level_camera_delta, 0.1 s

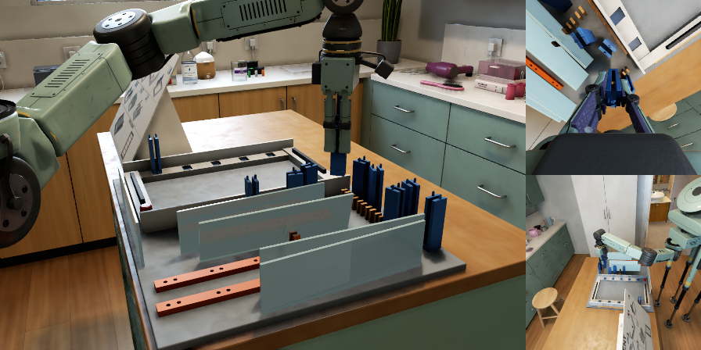R 128 258 805, 0 100 0, 31 0 95, 18. Base. Camera 405, -1 37 93, 100 3 0

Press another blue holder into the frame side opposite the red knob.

R475464534500514500482 B500500500
